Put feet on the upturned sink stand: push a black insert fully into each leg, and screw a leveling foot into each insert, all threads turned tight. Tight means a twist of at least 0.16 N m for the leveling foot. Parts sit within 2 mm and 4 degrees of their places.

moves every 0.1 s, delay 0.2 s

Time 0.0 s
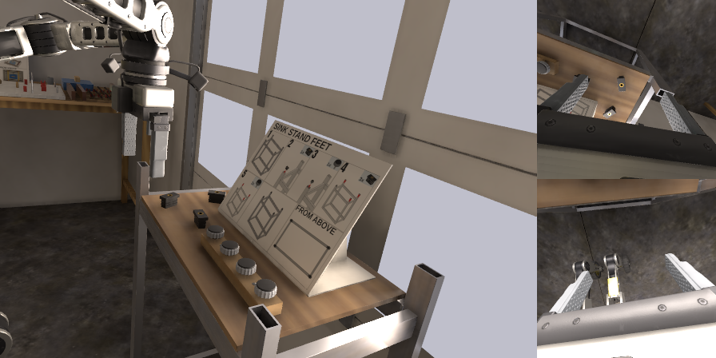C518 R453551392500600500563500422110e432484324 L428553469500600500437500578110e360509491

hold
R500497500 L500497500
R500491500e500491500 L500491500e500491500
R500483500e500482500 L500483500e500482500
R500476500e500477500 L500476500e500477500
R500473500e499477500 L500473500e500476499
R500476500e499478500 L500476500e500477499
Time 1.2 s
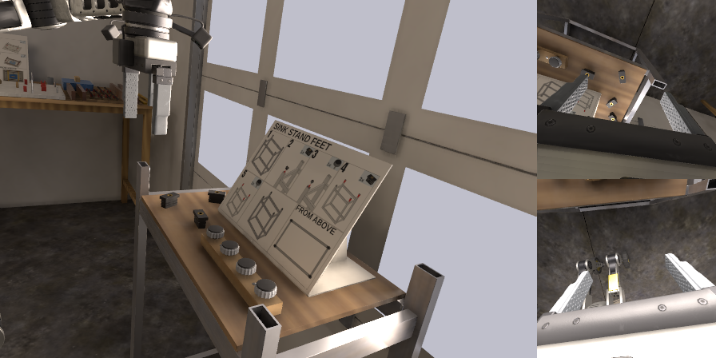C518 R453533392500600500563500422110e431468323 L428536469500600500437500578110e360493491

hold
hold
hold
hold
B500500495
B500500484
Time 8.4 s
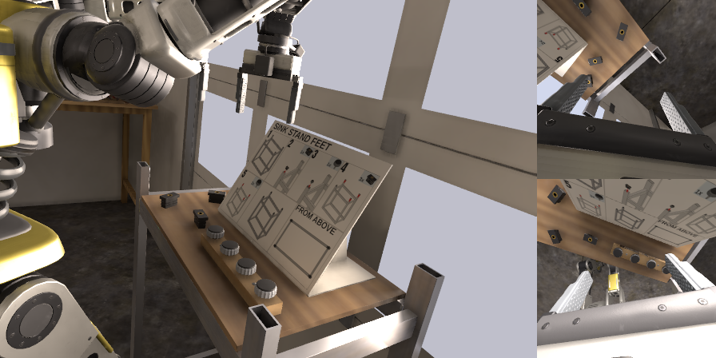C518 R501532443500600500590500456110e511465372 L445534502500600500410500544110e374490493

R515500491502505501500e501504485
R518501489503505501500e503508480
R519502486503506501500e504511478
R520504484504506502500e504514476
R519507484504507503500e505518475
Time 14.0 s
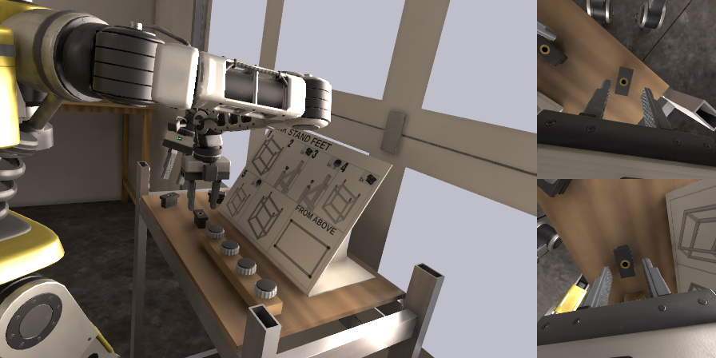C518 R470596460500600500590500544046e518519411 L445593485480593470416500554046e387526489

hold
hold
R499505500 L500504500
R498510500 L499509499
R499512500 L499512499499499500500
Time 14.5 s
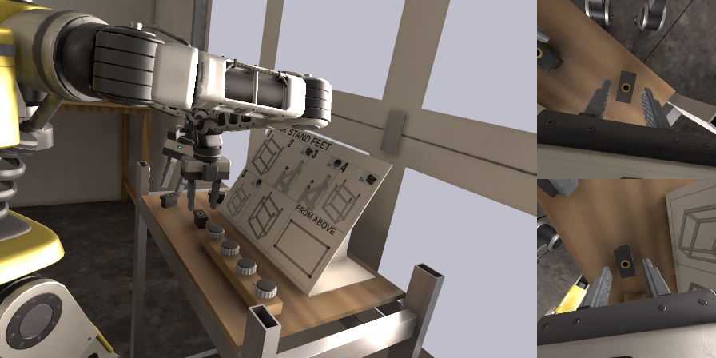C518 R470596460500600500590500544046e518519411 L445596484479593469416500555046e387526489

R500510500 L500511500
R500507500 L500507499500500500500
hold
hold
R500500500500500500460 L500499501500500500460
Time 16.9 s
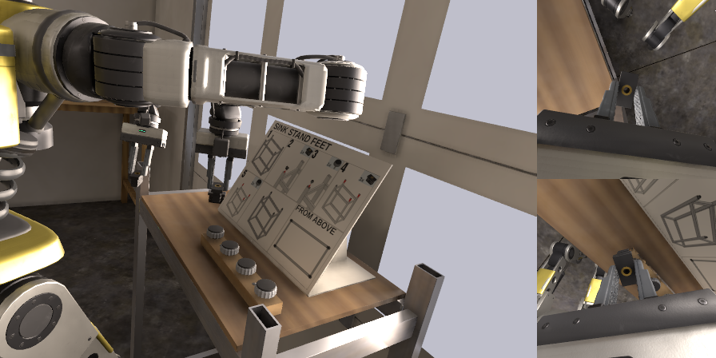C518 R482575443500600500600500496025e526510390 L419588486498595468400497496024e353519499

R535481463500535500500 L486474525497473497500
R537482464500535500500 L493484519497481498500
R539483466499535500500 L498493511498490499500
R542484469499535500500
R544485471499535500500
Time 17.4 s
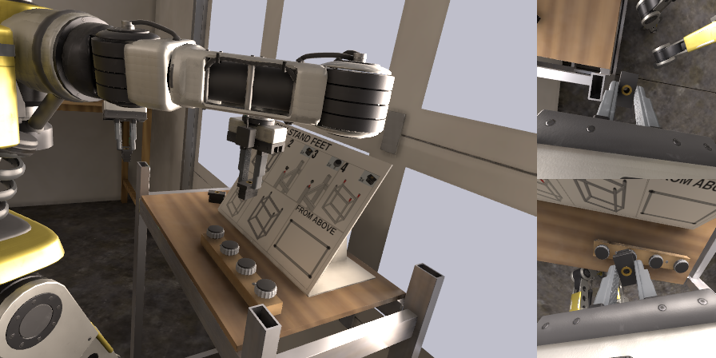C518 R502563422499600501573501432025e523511352 L409575498519593468414500450024e330514496

R546487473499536499500 L500500500
R547490475499535499500
R549493478500535500500e490506485
R550495480500534500500e494506491 Le500496499
R551497482499534499500
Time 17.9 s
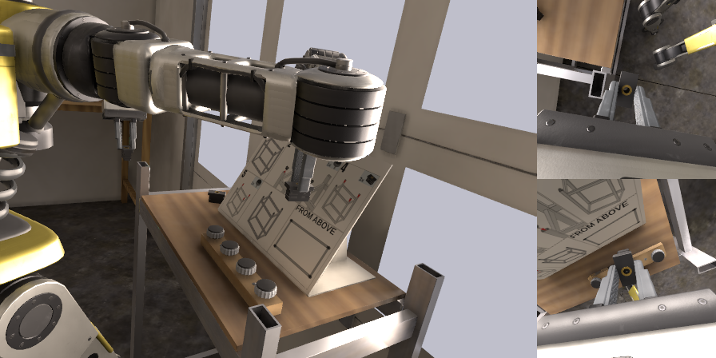C518 R527557408499600500516500401025e516513337 L409575498519593468414500450024e330514496

R552500484499533499500
R552503486500533499500
R552505488500532499500
R552508489500532499500
R552513490499531499500
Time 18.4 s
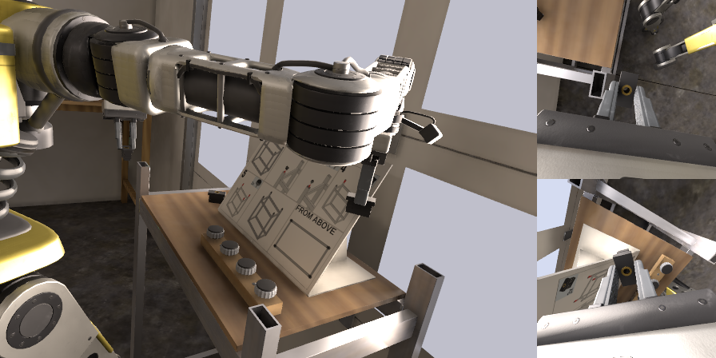C518 R551557400499600500461500408025e516514337 L409575498519593468414500450024e330513496

R550518490499529499500
R545527492500526499500
R538533494500522498500
R525533497500514498500
R512528499500507499500
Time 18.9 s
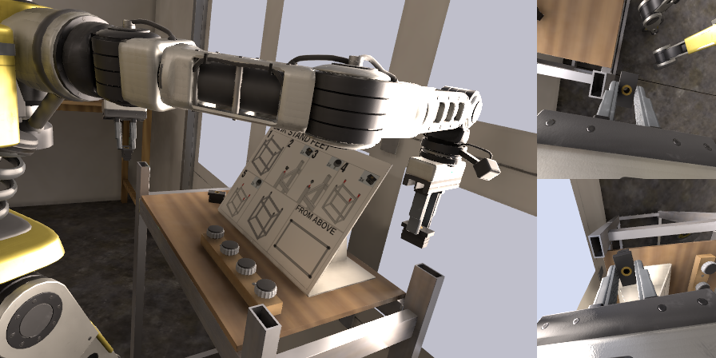C518 R579569394499600500417499444025e522511349 L409575498519593468414500450024e330513496

R504517501
R501506501
hold
hold
hold
R509501508 L506500505
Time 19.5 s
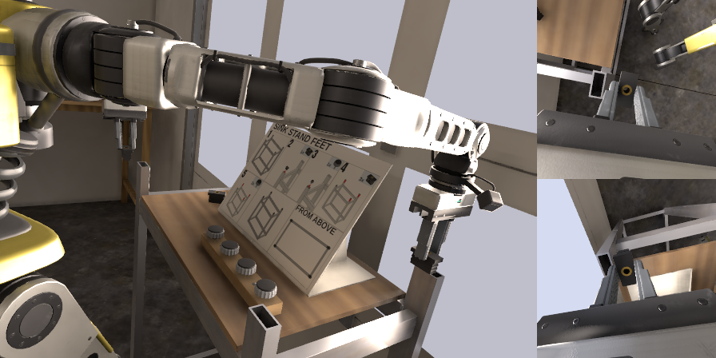C518 R582576394500600500414500450025e523512352 L409575498519593468414500450024e330513496

R517502516 L513501510
R518507518 L518502514
R515510514e507501531 L519504515
R509509508e504500520 L516506513
R504507503 L512508510
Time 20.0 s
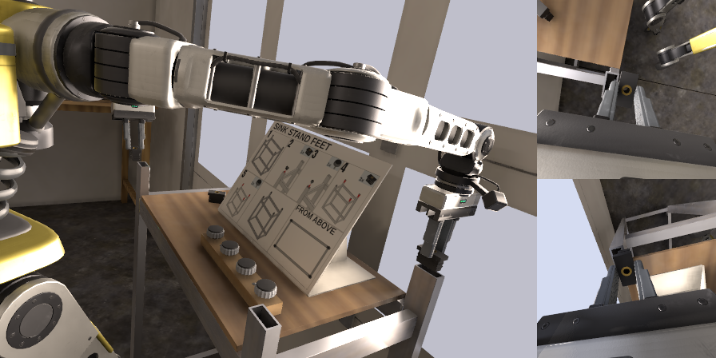C518 R588578400499600500414500450025e526512362 L415576502519593467414500450024e336514497

R501507500 L506508505
R500507499 L502507502
R500504500 L500508500
L499507500
hold
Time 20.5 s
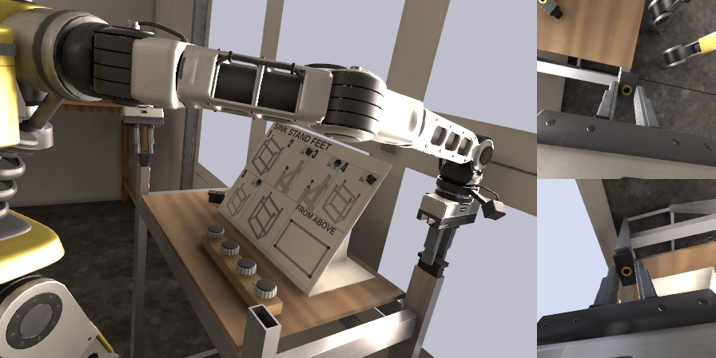C518 R590582401500600500414500449025e527513368 L419580506519593468414500450024e342517498

hold
L500500500
hold
R500501500 L500501500
R500506500 L500506500
R500511500 L500511500
R500512500 L500513500
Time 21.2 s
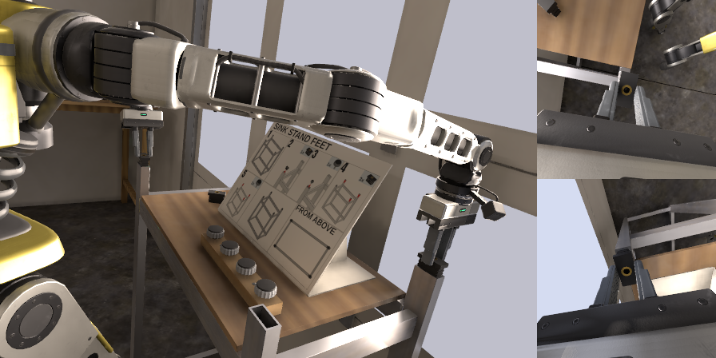C518 R590583401500600500414500450025e527513368 L419582506519593468414500450024e342517498

R500512501 L500512501
R500510500 L500509501
R500506501 L500506501
R500504501 L500504501
R500501501 L500502501
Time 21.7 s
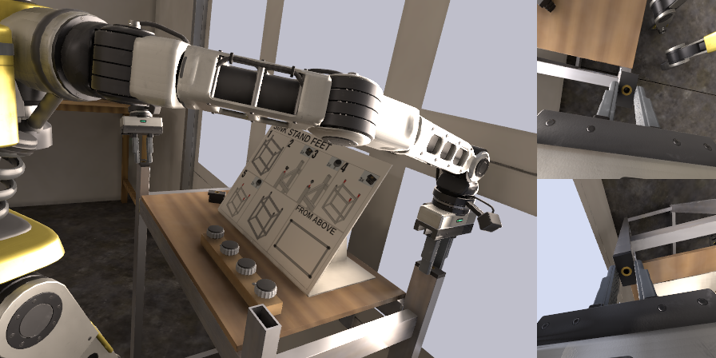C518 R590587401500600501414500450025e527515370 L419586506519593467414500450024e343519498

L500501501
hold
hold
R500501501500499500521 L500501501501500500521
hold
hold
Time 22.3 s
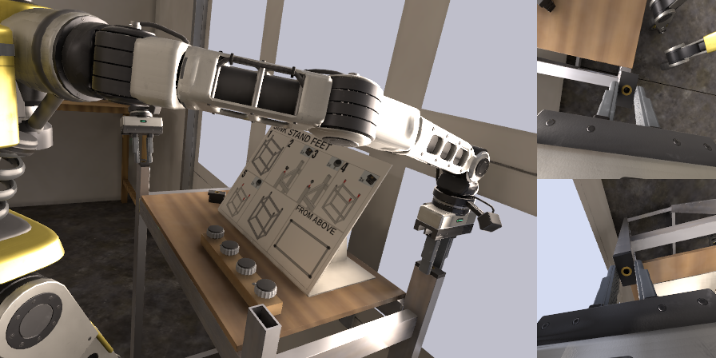C518 R590587401500600500414500450025e527515370 L419586506519593467414500450024e343519498

hold
R499493499 L500496499500499500500
R499482499 L499489499
R493470499 L491484499501494503500
R483461500500498500500 L479482499503487508500
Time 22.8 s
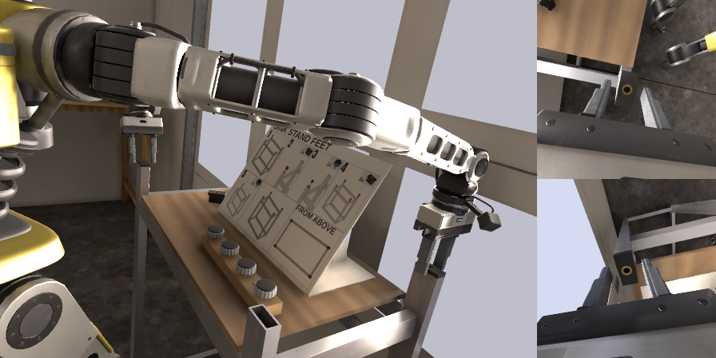C518 R590587401500600500414500449046e527515369 L419586506519593468414500449045e343519498

R473459499500497499500 L468483498505480511500
R464462499499496499500e494496477 L460482497506475512500e466477492
R457468499499495499500 L456483495507472512500
R452474499500494499500 L455484494508473511500
R449479499500493500500 L454486493508474510500
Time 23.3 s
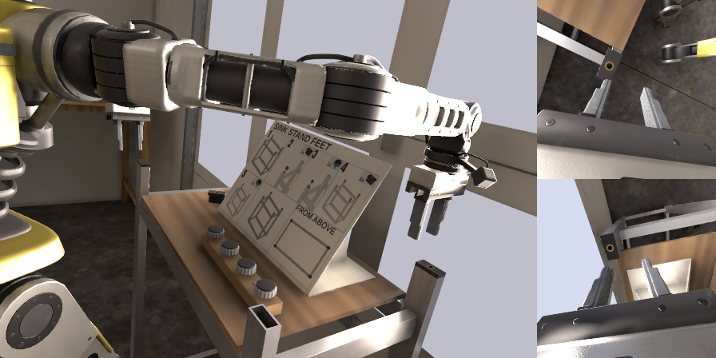C518 R579567401501600500416500446046e524510354 L406577505513597479432493427045e331511496

R448482501500493500500 L455487493507475508500
R448484501500493500500 L461492493506478507500
R447486502500493500500 L470496494505484505500
R446489503499493500500 L482499497504490503500
R446491504499493500500 L492500499
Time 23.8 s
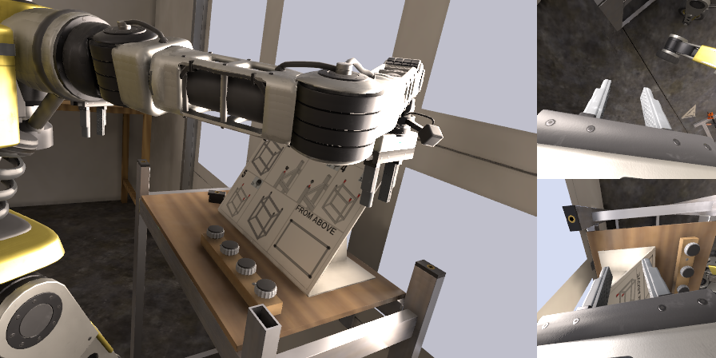C518 R552556401504600500423503436046e517514338 L383570501503600497473497404045e312506487

R446493506499493500500e497505496
R446495508499493500500
R446497512499492499500
R447499516499491499500
R451504523499491500500
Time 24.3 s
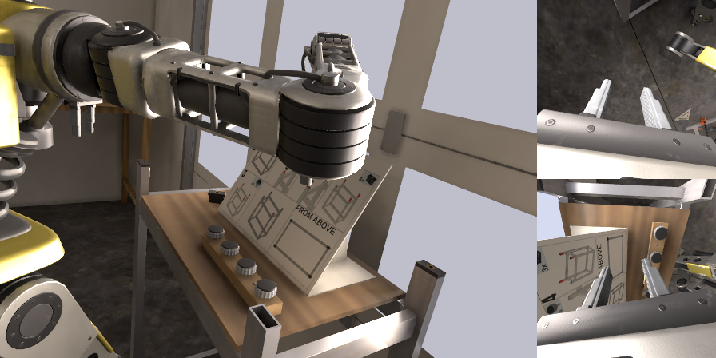C518 R524551403507600500432505427046e514516334 L378570500500600500482500402045e308506484

R457509531499491500500
R465514539499491499500
R474518544499491499500
R481520548499491499500e514487563
R486521550499491499500e508488563
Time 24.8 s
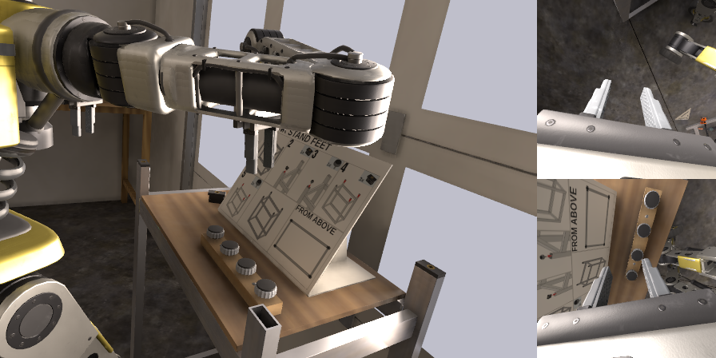C518 R500553417511599500445506417046e523509351 L378570500500600500482500402045e308506484

R488522550499491499500
R488522550499491499500
R488522551500491499500
R488521551500490499500
R487521550499490499500
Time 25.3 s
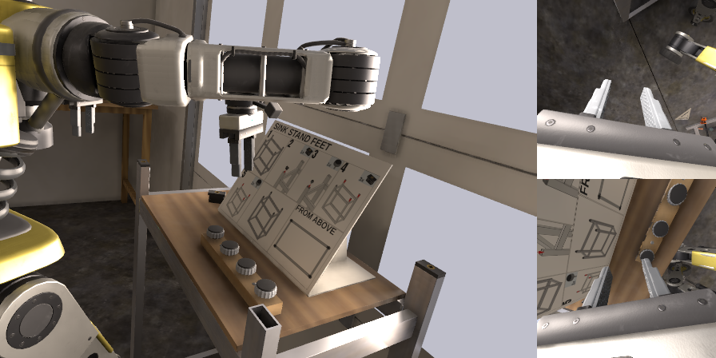C518 R493564442514599499459505409046e527505384 L378570500500600500482500402045e308506484

R486522550499490499500
R485522550499490499500
R485522550498490498500e474508548
R485523549498490498500e471509545
R484524549499490499500e468512541
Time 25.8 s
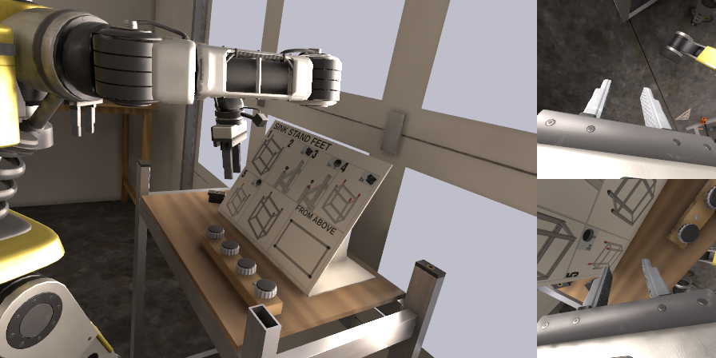C518 R486575469517599500476504403046e519509411 L378570500500600500482500402045e308506484

R484526547499490499500
R485528546499490499500
R487529538499492499500
R491527525499494500500
R495520514500496500500
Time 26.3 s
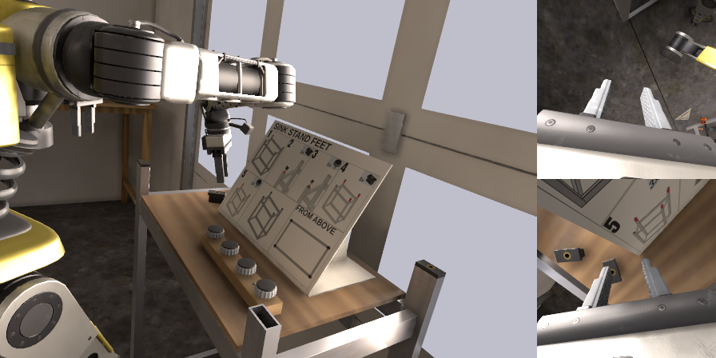C518 R478587494519598499494501400046e501515433 L378570500500600500482500402045e308506484

R498511506
hold
hold
hold
R499506500
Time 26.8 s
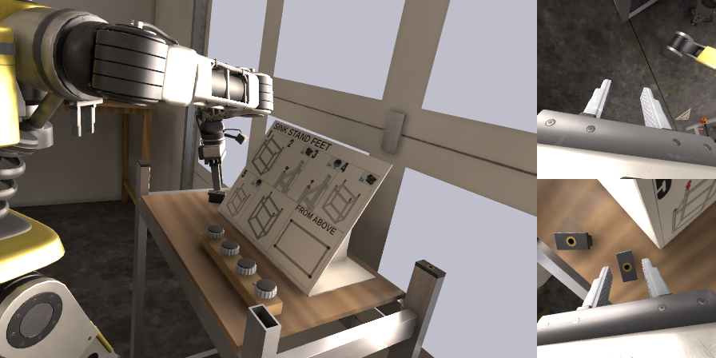C518 R475596501520598500500500400046e493521438 L378570500500600500482500402045e308506484

R498511500
R498513500
R499511501
R500506501
R500502500
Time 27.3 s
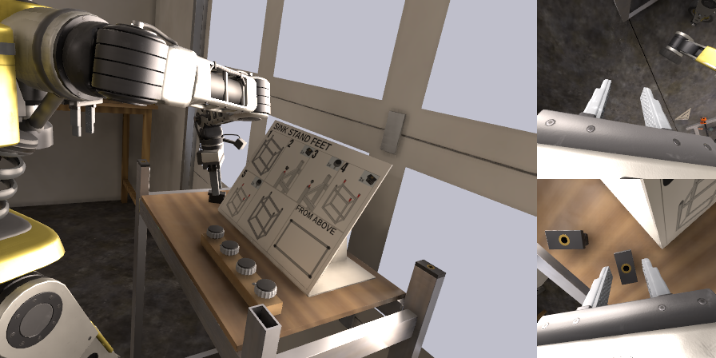C518 R475600502520598500500500400046e491523439 L378570500500600500482500402045e308506484

hold
R500501500500500500460
R500501500500500500460
R499500500500500500472
hold
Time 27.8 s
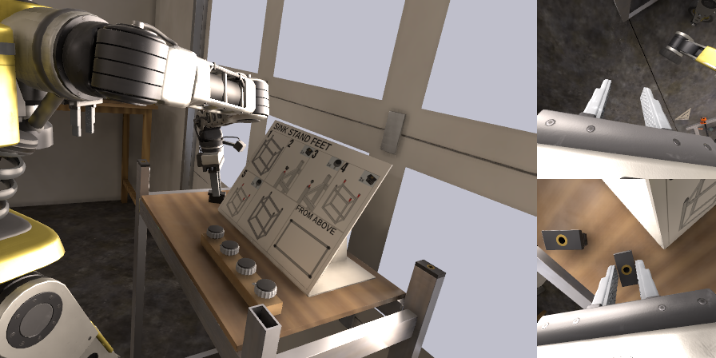C518 R475601502520598500500500400025e491524439 L378570500500600500482500402045e308506484

R500500500
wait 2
R499492498500500501500
R497483494
R494474486500499504500
R490469478499497506500
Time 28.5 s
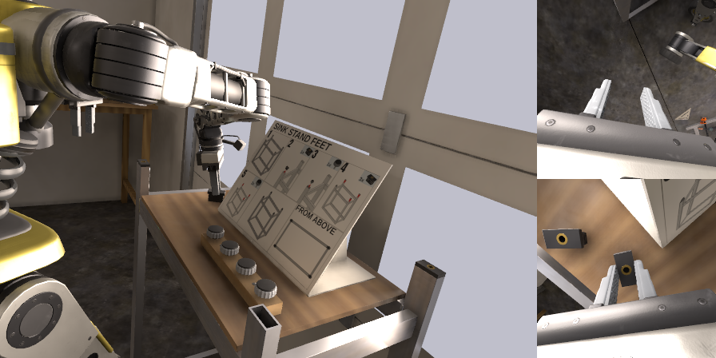C518 R474599501519598500500500400025e492523439 L378570500500600500482500402045e308506484

R488465473499496507500
R487463472499497508500
R487462472499497508500
R488464474499497507500
R490471479499497506500
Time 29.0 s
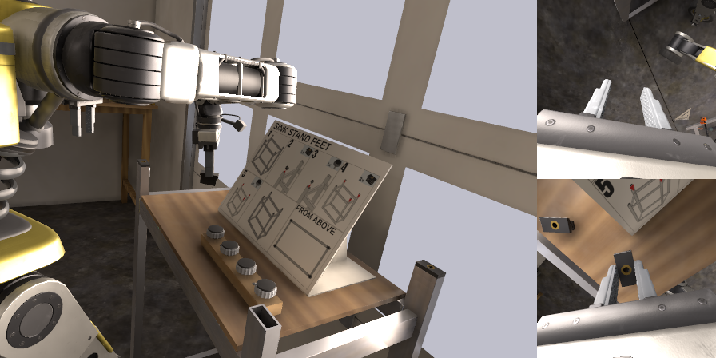C518 R469581489508600500505500400025e504514431 L378570500500600500482500402045e308506484

R492479485499498505500
R496489491
hold
hold
hold
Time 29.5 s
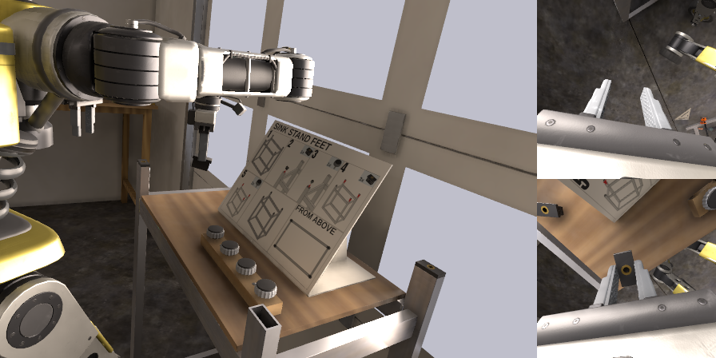C518 R465570480500600500509500400025e510509424 L378570500500600500482500402045e308506484

B500500498
B500500492
B500500484
B500500475
L501500500 B500500466
B500500458
